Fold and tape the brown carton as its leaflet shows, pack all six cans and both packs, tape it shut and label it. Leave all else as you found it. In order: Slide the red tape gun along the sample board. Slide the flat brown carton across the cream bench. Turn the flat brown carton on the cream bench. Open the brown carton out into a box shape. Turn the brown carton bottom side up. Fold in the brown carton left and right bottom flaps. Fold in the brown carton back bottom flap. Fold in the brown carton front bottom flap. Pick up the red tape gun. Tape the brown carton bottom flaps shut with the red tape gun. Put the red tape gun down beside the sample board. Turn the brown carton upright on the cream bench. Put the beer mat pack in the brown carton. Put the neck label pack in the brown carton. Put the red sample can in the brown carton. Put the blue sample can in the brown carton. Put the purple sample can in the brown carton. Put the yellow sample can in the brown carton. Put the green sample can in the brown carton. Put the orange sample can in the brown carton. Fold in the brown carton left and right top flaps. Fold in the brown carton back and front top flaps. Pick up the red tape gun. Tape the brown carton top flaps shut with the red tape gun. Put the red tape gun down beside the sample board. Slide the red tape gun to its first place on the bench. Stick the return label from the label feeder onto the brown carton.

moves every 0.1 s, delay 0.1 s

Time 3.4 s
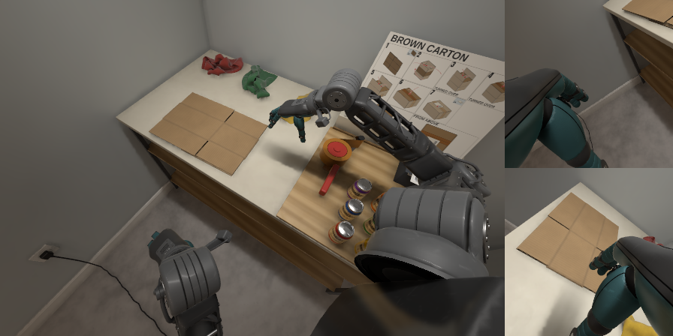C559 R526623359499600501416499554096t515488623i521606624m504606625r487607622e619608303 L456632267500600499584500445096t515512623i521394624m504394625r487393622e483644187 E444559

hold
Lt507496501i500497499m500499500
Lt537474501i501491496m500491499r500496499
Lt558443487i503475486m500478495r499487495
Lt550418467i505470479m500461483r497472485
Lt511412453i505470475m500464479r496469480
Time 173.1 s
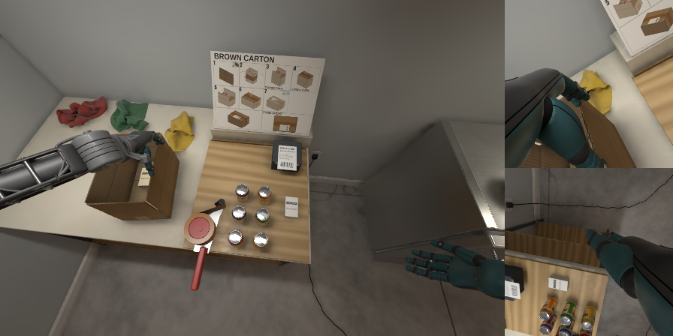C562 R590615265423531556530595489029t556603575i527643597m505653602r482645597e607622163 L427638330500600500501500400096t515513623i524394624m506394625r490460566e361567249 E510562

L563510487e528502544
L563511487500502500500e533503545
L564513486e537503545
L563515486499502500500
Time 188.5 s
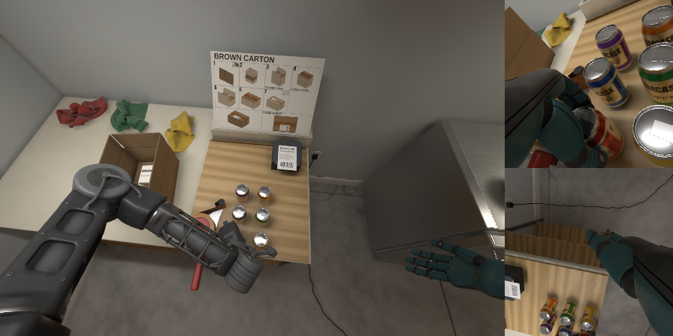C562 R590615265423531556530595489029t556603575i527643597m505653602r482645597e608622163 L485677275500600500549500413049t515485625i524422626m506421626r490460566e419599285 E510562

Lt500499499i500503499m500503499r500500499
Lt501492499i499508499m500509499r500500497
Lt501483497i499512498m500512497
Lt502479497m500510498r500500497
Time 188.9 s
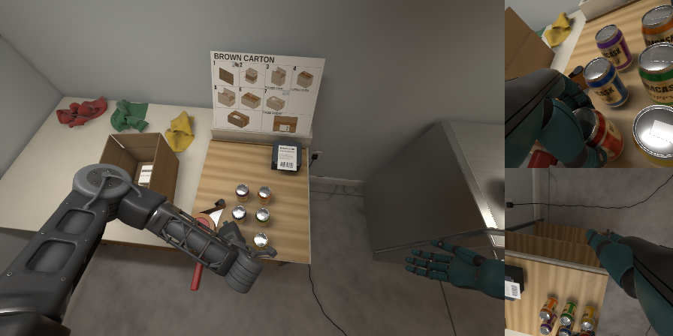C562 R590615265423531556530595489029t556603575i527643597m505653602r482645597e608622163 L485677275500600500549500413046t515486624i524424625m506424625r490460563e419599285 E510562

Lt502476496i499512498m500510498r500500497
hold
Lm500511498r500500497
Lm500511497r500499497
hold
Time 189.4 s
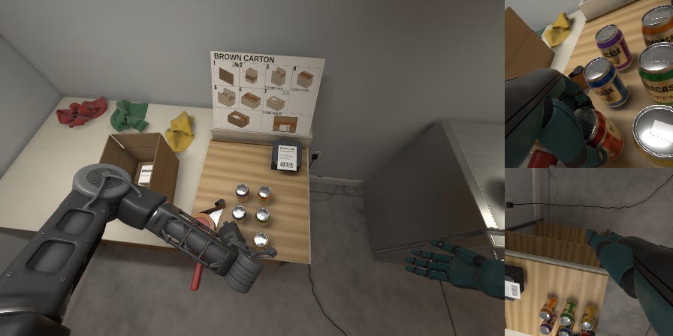C562 R590615265423531556530595489029t556603575i527643597m505653602r482645597e608622163 L485677275500600500549500413046t515485624i524424625m506424625r490460560e419599285 E510562

L499497501r500499497
L495484503
L490469508500501500500e486479505
L481456515499502500500r500499499
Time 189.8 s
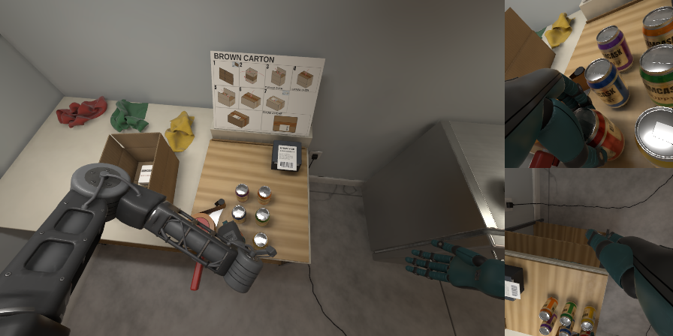C562 R590615265423531556530595489029t556603575i527643597m505653602r482645597e607622163 L483671276500600500549500413046t515485624i524424625m506424625r490458557e416595286 E510562

L473451522499504500500
L465452528499506500500
L460456531499507499500e437455481
L457460534498509498500e433457468
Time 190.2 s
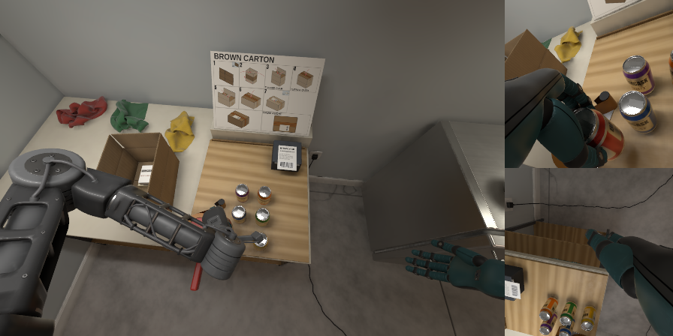C562 R590615265423531556530595489029t556603575i527643597m505653602r482645597e607622163 L470652286501600499542498409046t515485624i524424625m506424625r490457556e395579283 E510562

L455463535498510498500e434462457
L453465535498510499500
L452467534498510498500
L450469533498511498500
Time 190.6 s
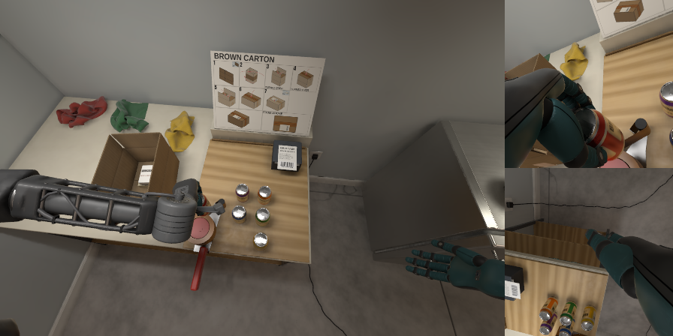C562 R590614265423531556530595489029t556603575i527643597m505653602r482645597e608622163 L454639298503600496530495405046t515485624i524424625m506424625r490457556e369566262 E510562

L447470532499511498500
L445472531499511499500
L444475530499510499500
L442480529498509499500
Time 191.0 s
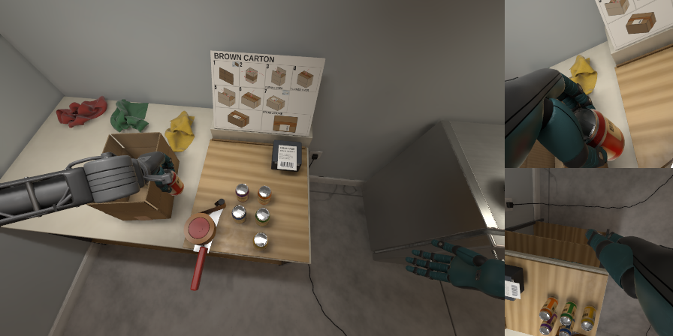C562 R590614265423531556530595489029t556603575i527643597m505653602r482645597e608622163 L432627311505600492515492402046t515485624i524424625m506424625r490457556e356566238 E510562

L441485528499507499500
L445493526499505499500
L452503523499504499500
L468518516498502499500
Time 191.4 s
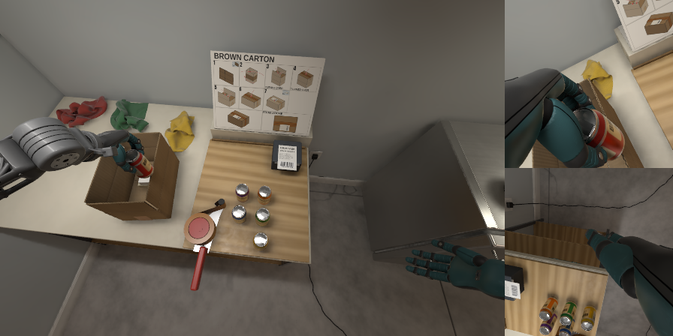C562 R590615265423531556530595489029t556603575i527643597m505653602r482645597e608622163 L410622321506599490506489401046t515485624i524424625m506424625r490457556e354567228 E510562

L483533509497501499500
L497544503497500499500
L503549500497500498500
L505551499497500498500
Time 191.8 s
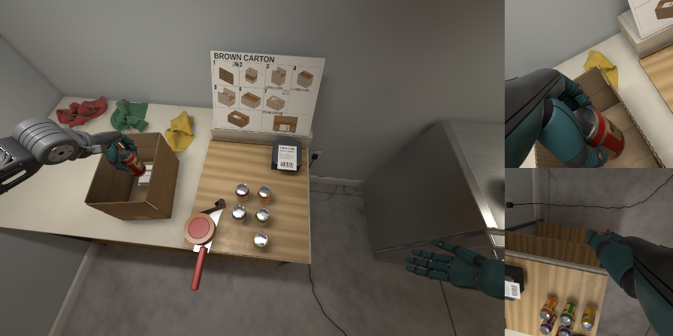C562 R590615265423531556530595489029t556603575i527643597m505653602r482645597e608622163 L403636325508599486504485401046t515485624i524424625m506424625r490457556e354568231 E510562

L505550499
L505547499
L505545499e506503520
L504541500e508503522
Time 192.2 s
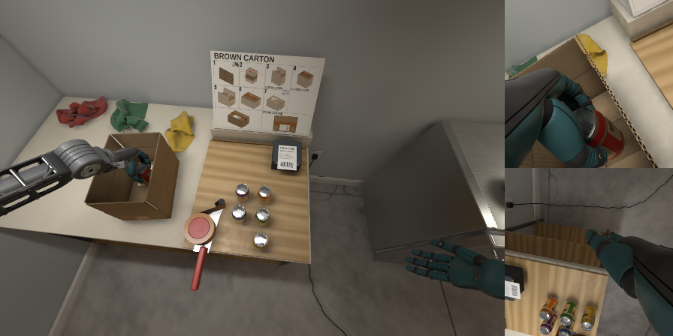C562 R590615265423531556530595489029t556603575i527643597m505653602r482645597e608622163 L406659324510598483504483402046t515485624i524424625m506424625r490457556e356570239 E510562

L504534503e508501521
L504529502500500500500e508505517
L504523502
L502520501
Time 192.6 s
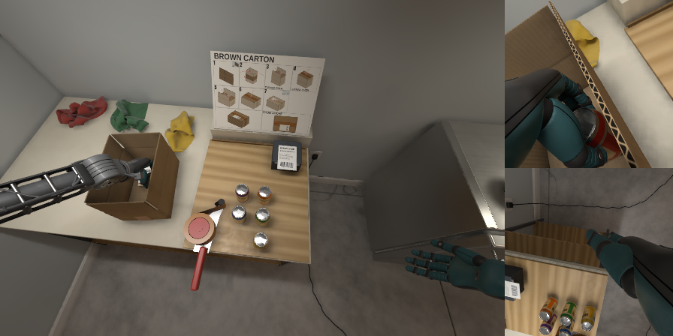C562 R590615265423531556530595489029t556603575i527643597m505653602r482645597e607622163 L407672325510598483504483402046t515485624i524424625m506424625r490457556e360571246 E510562

L501516501
L500513500
L501509500
L501505501
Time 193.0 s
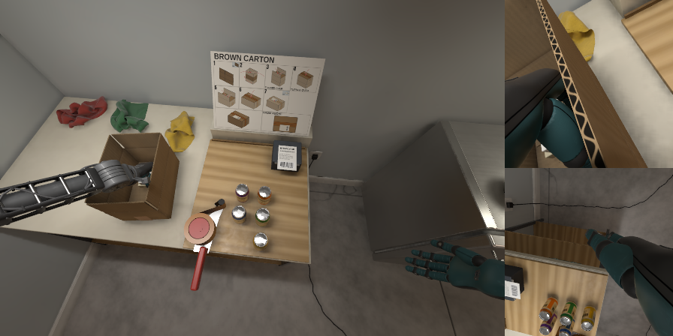C562 R590615265423531556530595489029t556603575i527643597m505653602r482645597e607622163 L408678325510598483504483402046t515485624i524424625m506424625r490457556e361573249 E510562

hold
hold
L499499500
L499500500t502483497i499509499m500508498
Lt501494500i500503500m500503500
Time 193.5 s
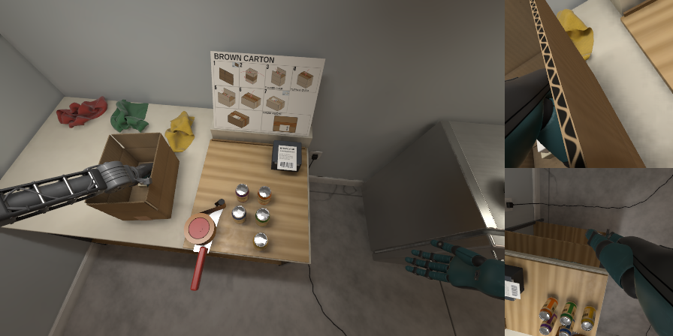C562 R590615265423531556530595489029t556603575i527643597m505653602r482645597e607622163 L408678325510598483504483402046t515485624i524424625m506424625r490457556e361573249 E510562

L500500500t500501500i500499500m500499500
Lt499503500i500497500m500497500
Lt499504500i500495500m500495500
Lt499507500i500491500m500491500r500501504
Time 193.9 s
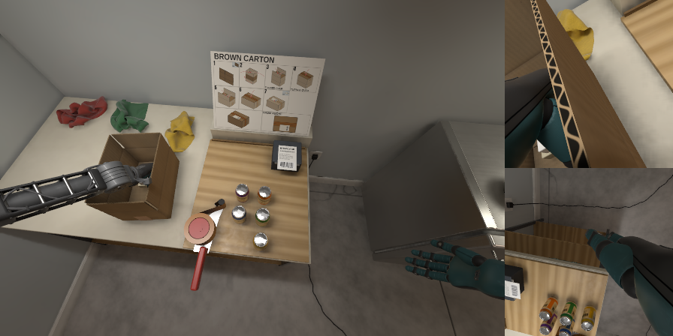C562 R590615265423531556530595489029t556603575i527643597m505653602r482645597e607622163 L408678325510598483504483402051t516488625i524422626m506422625r490457556e361573249 E510562

Lt500505500i500493500m500493500r500502506
Lt500502500m500496500r500502507
L500498500t500499500i499500500r500501505
L500491500r500500504
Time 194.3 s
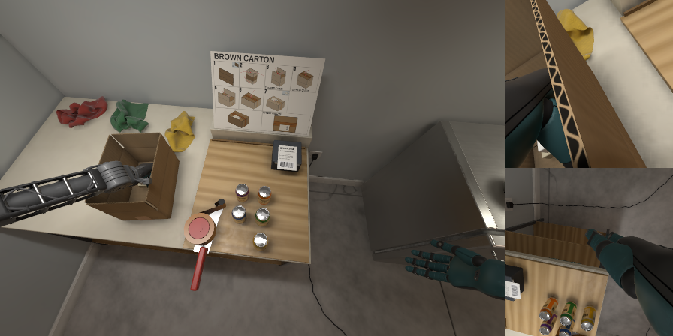C562 R590615265423531556530595489029t556603575i527643597m505653602r482645597e607622163 L408678325510598483504483402064t515493625i524414626m506414626r490460563e361573249 E510562

L500481500
L498468500
L496458501
L494449501
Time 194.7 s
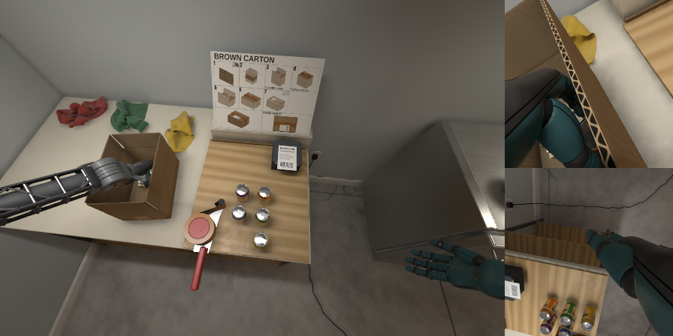C562 R590615265423531556530595489029t556603575i527643597m505653602r482645597e607622163 L407669325510598484504483402062t515492625i523415626m506414626r490459566e358571243 E510562

L494444500500499500500t500506500i500494500m500494500
L502443497500497501500
L514446494501495501500
L533458489501493502500
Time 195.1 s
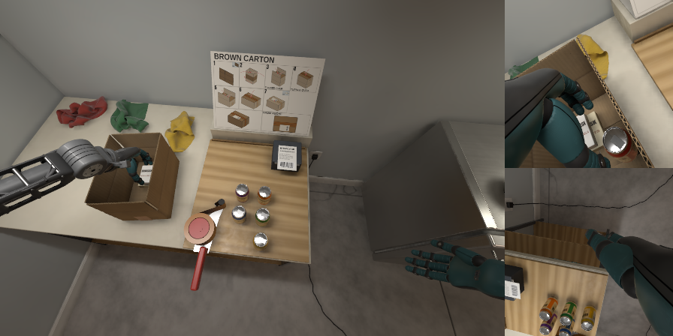C562 R590615265423531556530595489029t556603575i527643597m505653602r482645597e607622163 L408644324509598485508484402073t515497625i523409626m506409626r490459566e355568235 E510562

L548471484502491502500
L559486480502490503500e510495531
Re500498499 L563496478502490503500e517493542
L565505478502490503500e526493552
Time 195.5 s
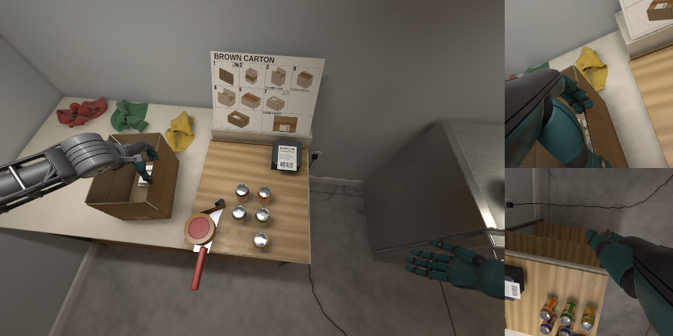C562 R590615265423531556530595489029t556603575i527643597m505653602r482645597e607622163 L426637318507599488520487403074t515498625i523409626m506409626r490459566e359567245 E510562

L564510477503489502500e535498559
L564514477503489502500e544501562
L564517477503489502500e555504564
L562520478502490503500
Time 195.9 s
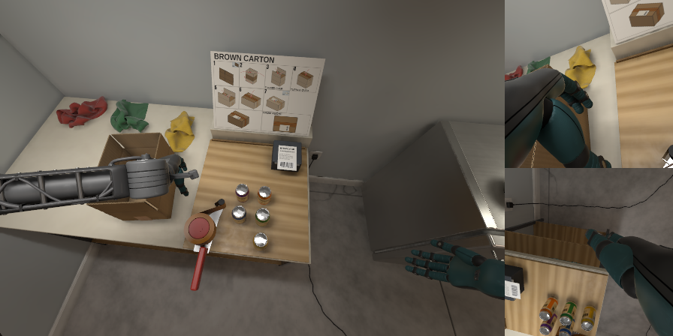C562 R590615265423531556530595489029t556603575i527643597m505653602r482645597e608622163 L452640309505600493535492407074t515498625i523409626m506409626r490459566e376566270 E510562

L561523477502489503500
L559527478502489502500e573523542
L554531479503490502500
L543532484503491502500
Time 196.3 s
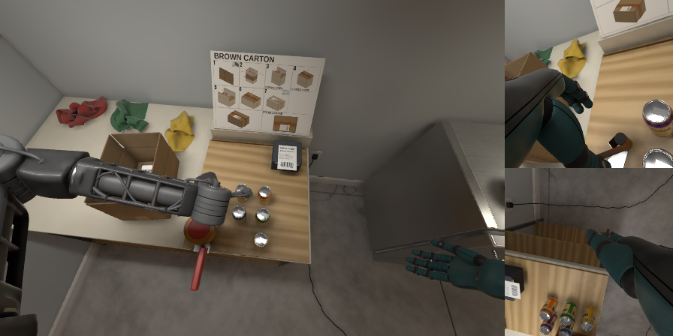C562 R590615265423531556531595489029t556603575i527643597m505653602r482645597e608622163 L476650301502600497549497413074t515498625i523409626m506408626r490459566e405575288 E510562

L531530487502493502500
L517519493501496501500
hold
hold
